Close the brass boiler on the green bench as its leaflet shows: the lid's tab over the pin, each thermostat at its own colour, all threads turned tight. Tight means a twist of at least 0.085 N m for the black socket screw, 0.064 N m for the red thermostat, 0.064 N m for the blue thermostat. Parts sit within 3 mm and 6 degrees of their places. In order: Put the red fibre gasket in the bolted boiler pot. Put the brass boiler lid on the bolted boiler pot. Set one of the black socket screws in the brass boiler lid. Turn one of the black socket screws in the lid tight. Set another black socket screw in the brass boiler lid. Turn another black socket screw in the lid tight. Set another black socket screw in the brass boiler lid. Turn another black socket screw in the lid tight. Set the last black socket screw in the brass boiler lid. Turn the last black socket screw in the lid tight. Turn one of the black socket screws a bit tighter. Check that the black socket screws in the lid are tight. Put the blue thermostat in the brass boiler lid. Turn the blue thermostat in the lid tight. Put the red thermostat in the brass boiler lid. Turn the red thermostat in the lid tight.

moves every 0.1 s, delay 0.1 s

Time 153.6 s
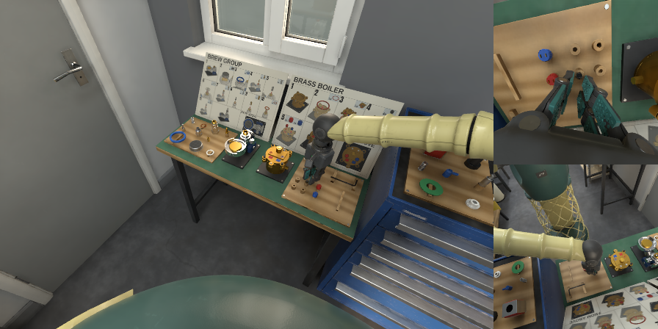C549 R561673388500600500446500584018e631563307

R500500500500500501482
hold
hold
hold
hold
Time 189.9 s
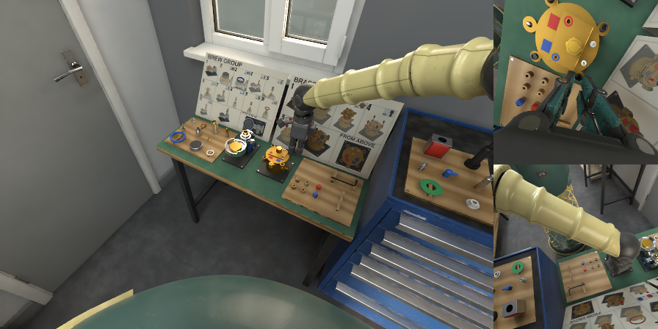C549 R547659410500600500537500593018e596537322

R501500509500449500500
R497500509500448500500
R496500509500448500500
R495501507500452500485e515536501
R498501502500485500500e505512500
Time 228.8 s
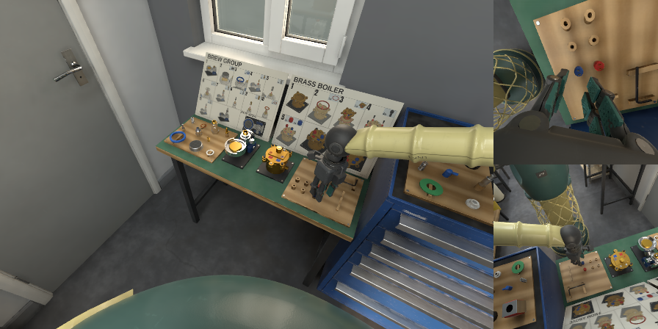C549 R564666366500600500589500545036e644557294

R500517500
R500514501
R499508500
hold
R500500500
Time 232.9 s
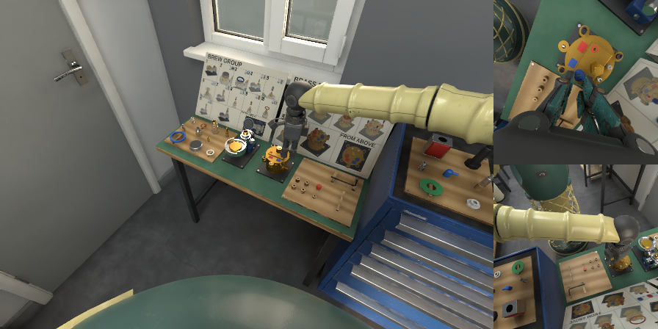C549 R539654403500600500527500596017e616560318

R500503500
R500503499
R500504499
R500503500
R500500500
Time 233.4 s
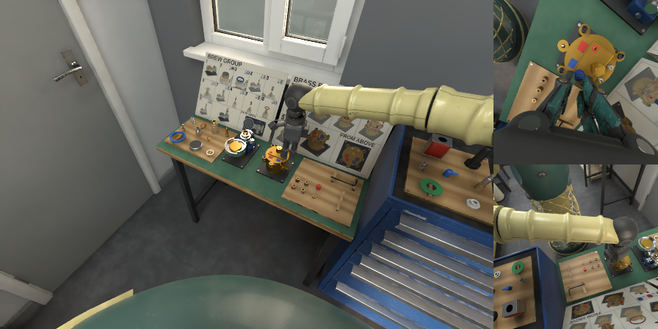C549 R539655403500600500527500596017e616561318

hold
hold
hold
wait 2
R498500496500521500500
R496500493500542500500
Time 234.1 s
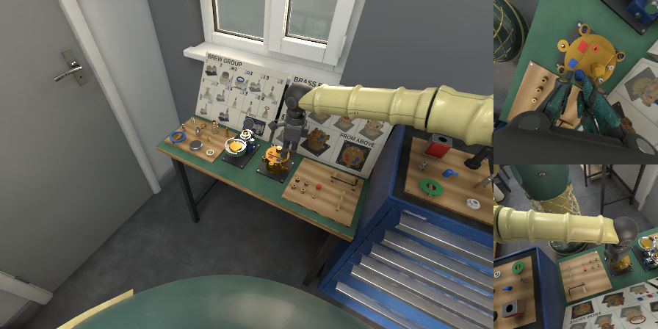C549 R539655402500600500530500595017e616561318

R494500493500549500500
R493500494500549500500
R492500495500550500500
R491500496500550500500
R490500498500550500500
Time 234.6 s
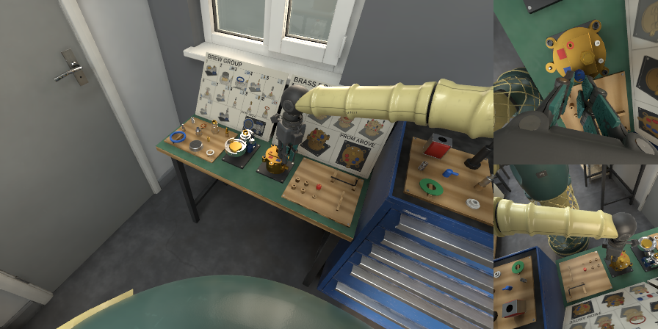C549 R535655399500600500595500533017e614556318

R490499500500550500500
R491497501500549500500
R494497502500533500500
R497497501500513500500
hold
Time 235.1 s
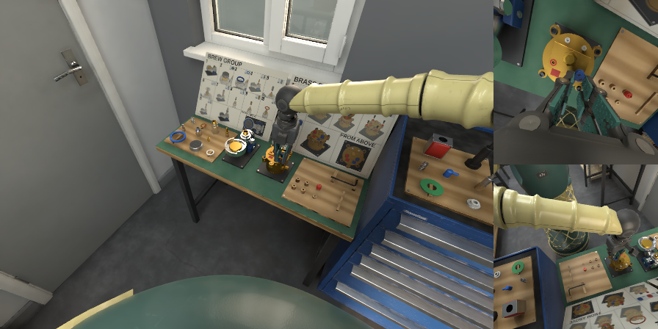C549 R532655399500600500591500458017e609551319

hold
R503498499501479500510
R507500498501458500506
R509500499500450500500
R509502500500449500500
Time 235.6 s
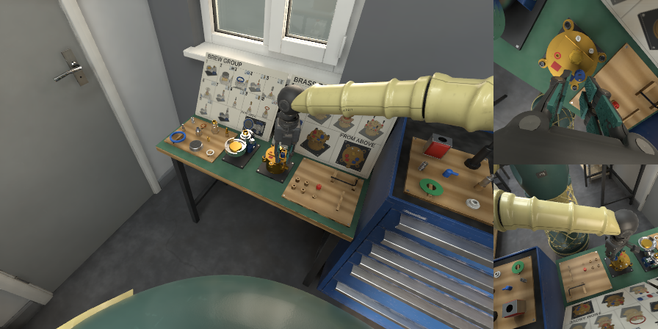C549 R533655399500600500600500496023e611552319

R509501503500450500500
R508501504500450500500
R507500505500450500500
R506500507500450500500
R504500507500453500487
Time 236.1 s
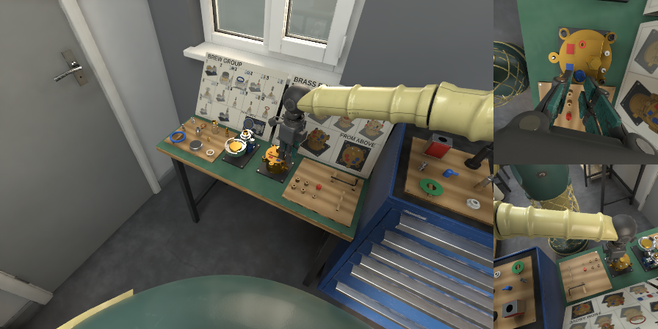C549 R538655401500600500561500579023e615558317

R501500502500484500500
R498499496500523500500
R495499492500545500500
R493499493500550500500
R492499494500550500493e495493502
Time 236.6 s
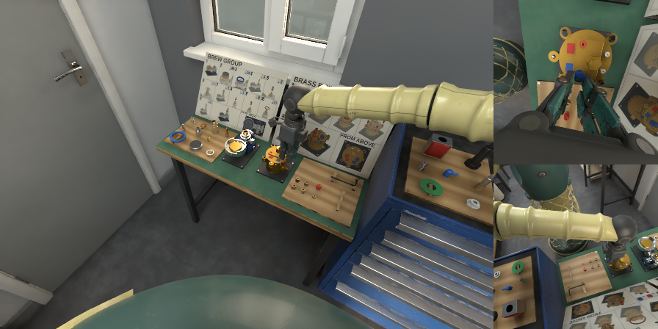C549 R537655400500600500573500569017e615558317

R492499495500549500500
R491499497500549500500
R491499498500550500500
R490499500500551500500
R493499501500535500510
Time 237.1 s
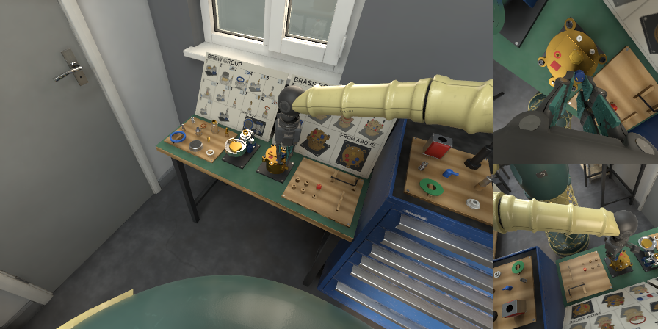C549 R533655399500600501598500482017e611553319

R500499499500495500506
R506500498500462500500
R510500499499451500500
R510500501500450500500
R508500503500450500500
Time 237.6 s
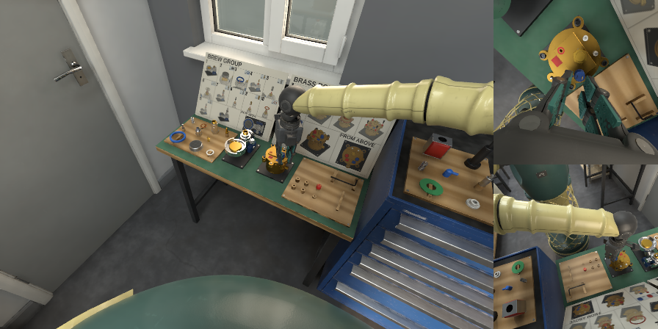C549 R535655399500600500599500517023e612554318

R507501504500450500500
R507500506500451500500
R506499506500451500500
R504500507500454500487
R501500503500484500500
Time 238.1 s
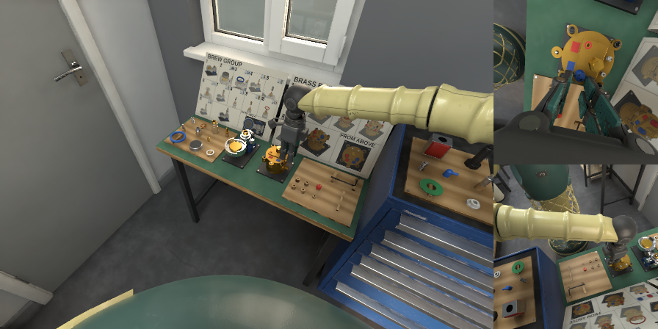C549 R538655401500600500545500589023e616560317

R497500496500523500500
R495500493500545500500
R493500493500550500500
R492500494500550500493
R492500496500549500500
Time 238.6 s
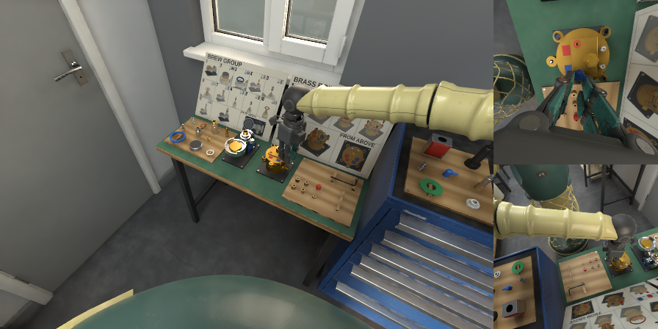C549 R536655400500600501584500554017e615557318

R491500497499549500500e492493503
R490500499499550500500e491495504
R490500500500550500500
R493500501500535500510
R500500499500495500506
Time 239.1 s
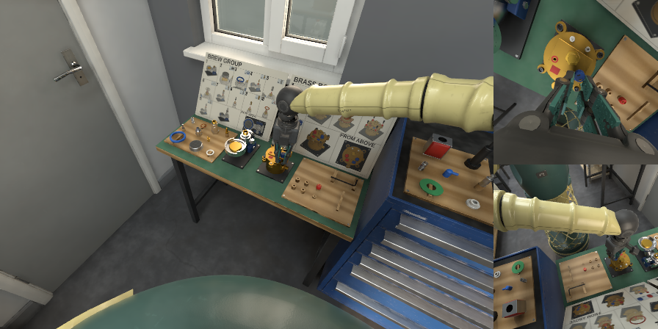C549 R532655399500600500594500466021e610553319

R507499499500462500500
R510500499500451500500
R509500501500450500500
R508500503500450500500
R508500504500450500500
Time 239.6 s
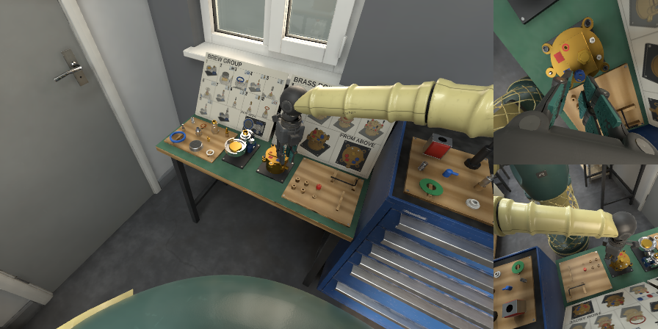C549 R535655399500600500594500535023e613556318

R507499506500451500500
R506500507499451500500
R504500507499454500487
R501500502500484500500
R498500496501523500500
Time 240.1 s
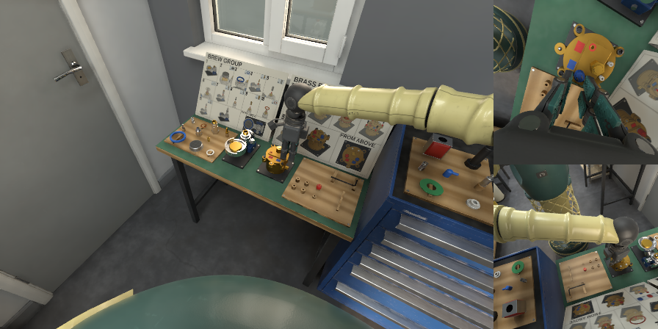C549 R539655402500600500536501593017e615561317

R495500493500544500500
R494500493500550500500
R492500494500550500493
R492500495500549500500
R491500497500550500500
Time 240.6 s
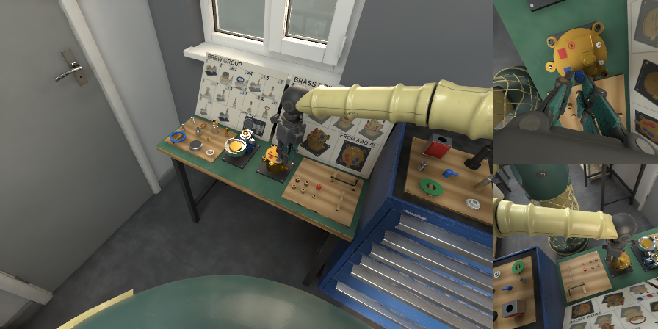C549 R536655399500600501593500538017e614557318

R491500498499550500500e491494504
R491500500499550500500
R493500500500535500510
R500500499500496500506
R507499499499462500500
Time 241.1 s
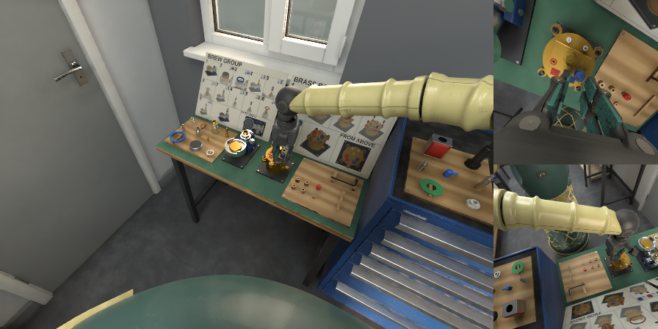C549 R532655399500600501593500464026e610552319

R510500499499451500500
R509500501500450500500
R507500503500450500500
R507500504500451500500
R507500506500451500500
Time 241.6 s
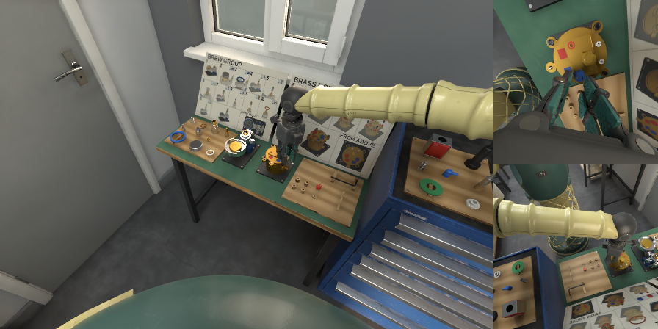C549 R536655400500600500586500552023e614557318

R506500506500451500500
R504500507500453500487
R501500503500484500500
R498500496500523500500
R495500493500544500500
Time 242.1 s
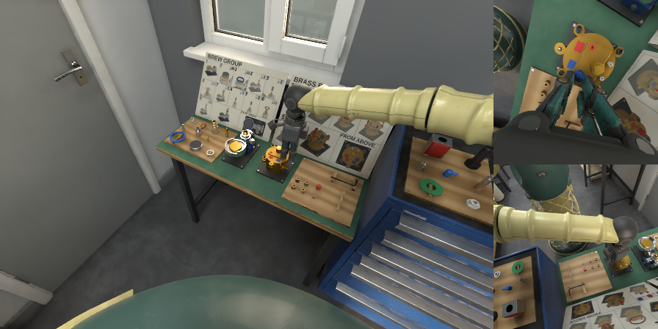C549 R538655402500600500544500590017e615561318

R494500493500549500500
R492500494500550500493
R492500495500549500500
R491500497500549500500e493494503
R491500499499550500500
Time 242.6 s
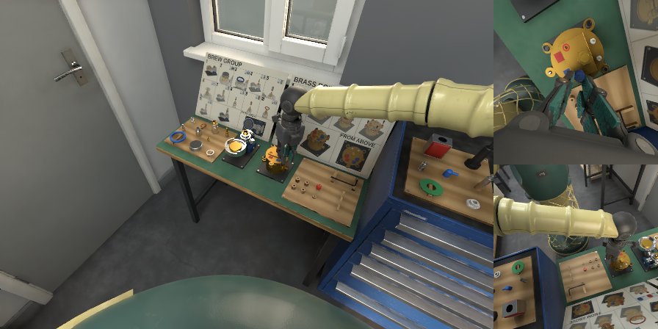C549 R535655399500600501598500520017e613555318

R490500500500551500500
R492500501500543500500
R496500501500523500500
R498500500500507500500
hold
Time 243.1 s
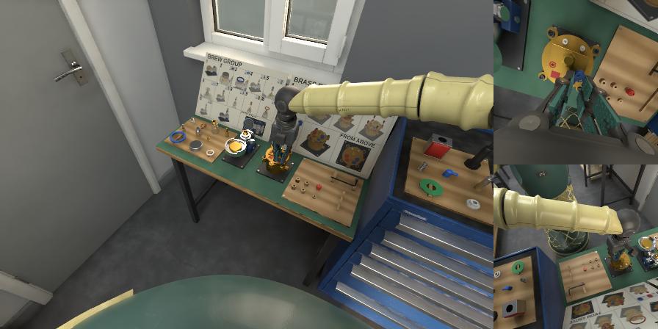C549 R531655399500600500589500453017e609552320

hold
R504500498500478501510
R508500497500456501506
R509500498500449500500
R509499501500450500500
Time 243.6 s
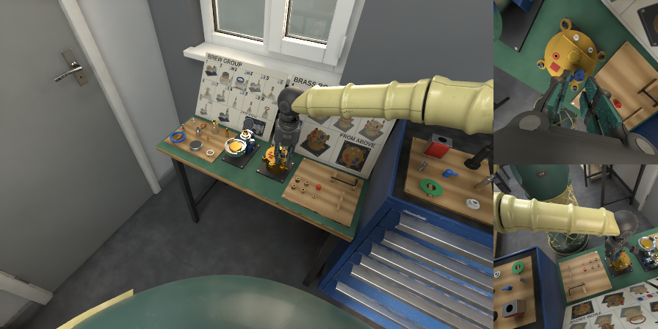C549 R533656399500600500600500493024e611554319

R508500503499451500500
R508500504500451500500
R507500505500451500500
R506500506500451500500
R504500507500451500500
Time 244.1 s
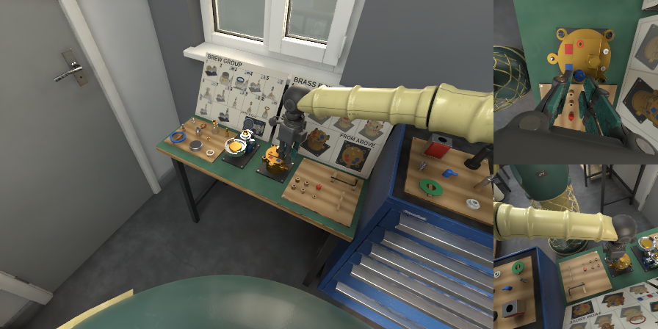C549 R538655401500600500565500576023e615559318

R502499505500473500487
R499500498500512500500
R496500493500540499500
R494500493500549499500
R493500494500550500500
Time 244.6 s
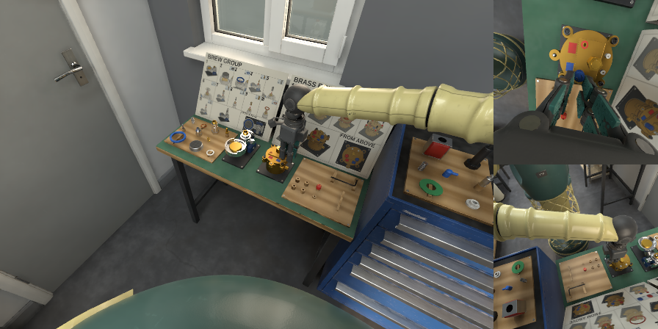C549 R537655401500600500568500573017e615560318

R492500495500550500493
R492500497500549500500e494493502
R491500498500549500500e492493503
R491500500500550500500e490492504
R492500501500544500510
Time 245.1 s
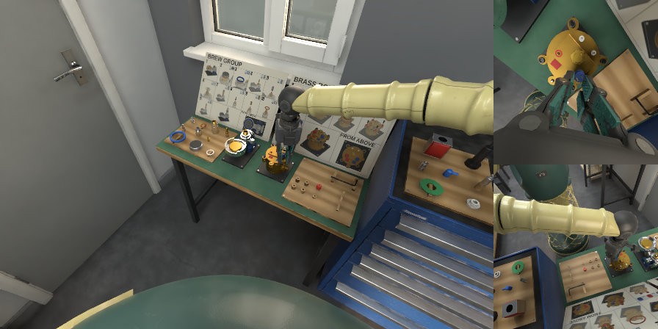C549 R533655399500600500599500488017e612554319

R498500500500508500506
R505500498500470500500
R509500499500453500500
R509500501500450500500
R508500502500451500500
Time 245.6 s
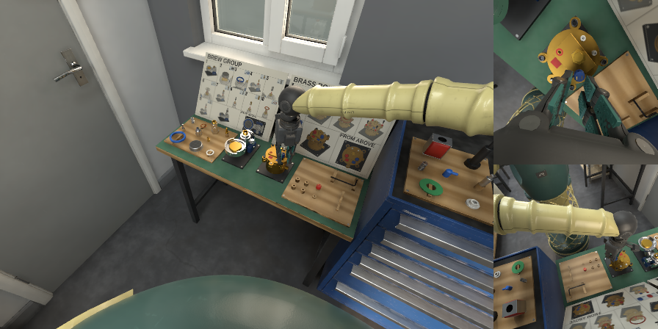C549 R534655399500600500599500511023e612555319

R508500503500451500500
R507499505500450500500
R506500506500450500500
R505501508500450500500
R502500505500473500487
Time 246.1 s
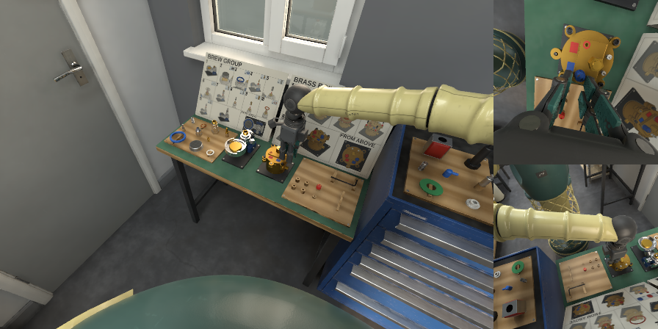C549 R538656401500600500550500587023e616560317

R499499498500513500500
R496500493500540500500
R494500493500549500500
R493500494500550500500
R492500495500549500493e495494502
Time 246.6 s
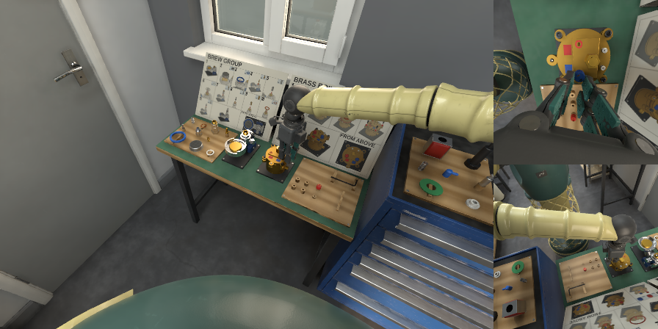C549 R537656400500600500581500559017e615559318

R491500497500549500500
R491499498499549500500
R491499500499550500500
R492500501500544500510
R498500500500508500506
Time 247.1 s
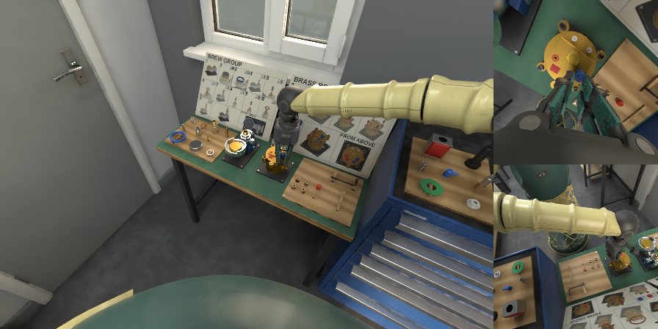C549 R532655399500600500595500470020e611554319

R505499499500470500500
R509499499500453500500
R509500500500450500500
R509500502500450500500
R508500504500450500500
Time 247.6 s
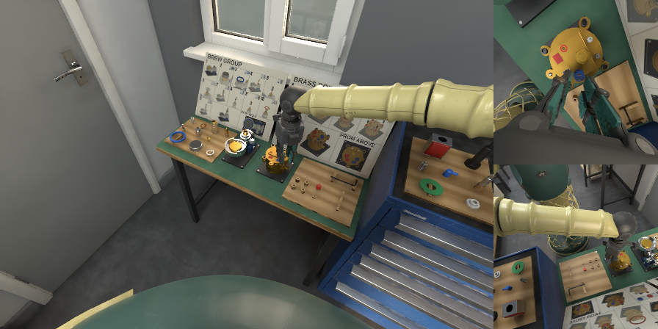C549 R535655399500600500596500529023e613556318

R507500505500451500500
R506500506500451500500
R504500507500451500500
R502500505500473500487
R499500498500512500500
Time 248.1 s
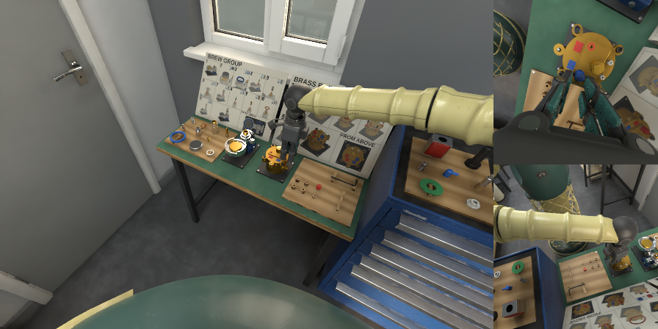C549 R539655402500600500537500593023e616561317

R496500493500540500500
R494500493500549500500
R493500494500550500500
R492500495500549500493
R491500497500549500500e493493503
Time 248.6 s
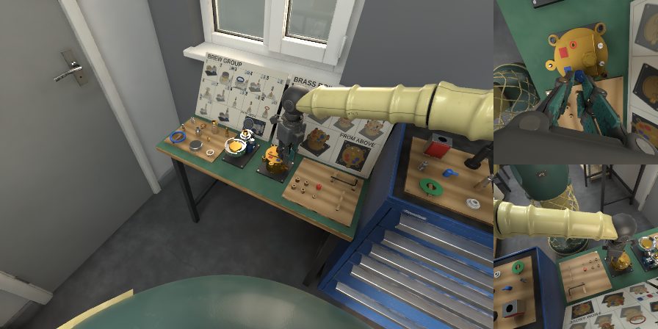C549 R536655399500600500591500542017e615557318

R491500498500550500500e491493504
R491500500500550500500e490492504
R492500501500544500510
R498500500500508500506
R505500499500470500500
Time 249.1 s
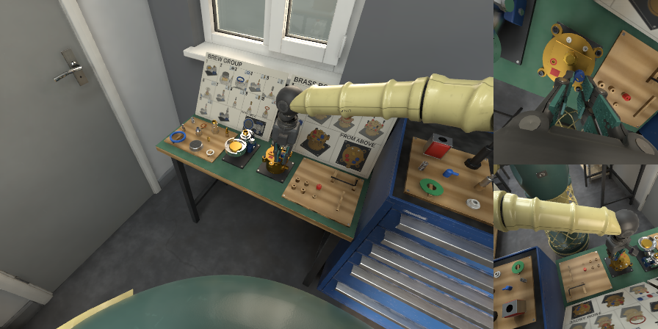C549 R532655399500600501593500462025e610553319

R509500499500453500500
R509499500500450500500
R508500502499450500500
R508500504500451500500
R507500505500450500500
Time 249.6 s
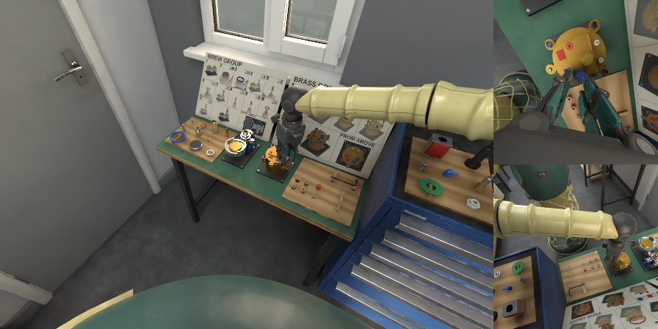C549 R536655400500600500588500547023e614557318

R506500506500450500500
R504500507500451500500
R502499505500473500487
R499500498500513500500
R496500493500540499500
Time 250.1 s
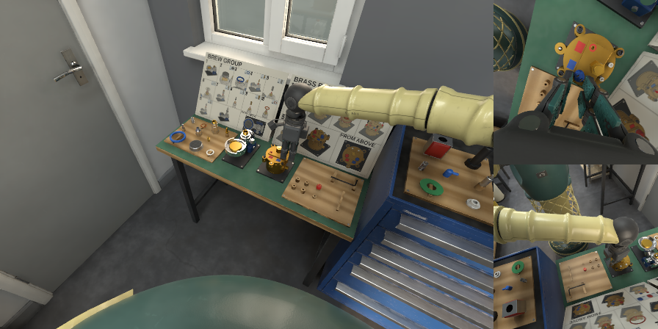C549 R538655402499600500540500592017e616561317

R495500493500549499500
R493500494500550500500
R492500495500550500493e496493501
R492500496500549500500
R491500498500549500500
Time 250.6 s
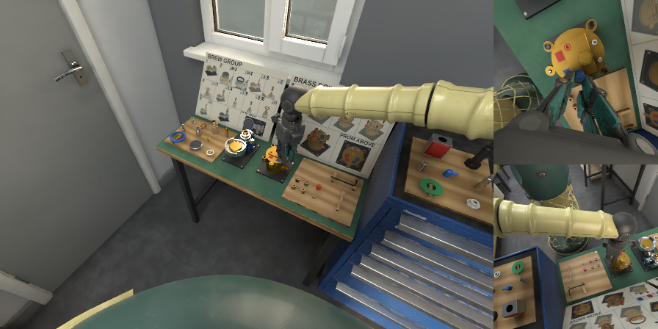C549 R535655399500600500597500525017e614557318

R491500500500550500500
R491500501500548500500
R495500501500530500500
R498500500500510500500
hold
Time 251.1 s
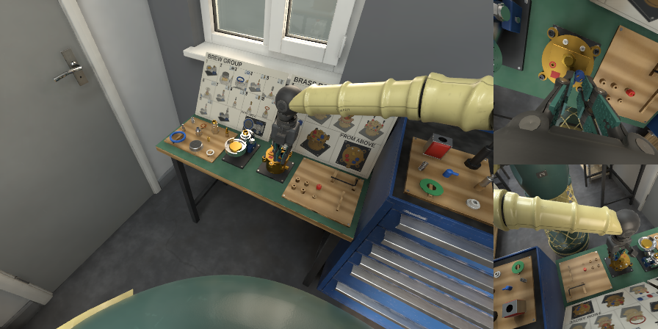C549 R531655399500600500589500454017e609553320

hold
R503500498500480500510
R507500498500459500506
R509500499500451500500
R509500501500450500500
